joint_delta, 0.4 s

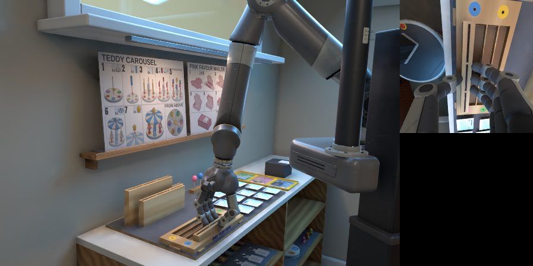R joints -61 39 -3 132 -8 4 25, 280 333 54, 8 6 -100, 77 63 10, 16, tips 0 -20 174, 30 19 177, 0 19 177, -30 19 177. Torso joints 802. Base. Camera -671 697 478, 94 -30 -14, -30 -95 3

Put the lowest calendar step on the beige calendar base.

R496507496501504486504485t500518492i500489496m500489496r500489496 B500500500
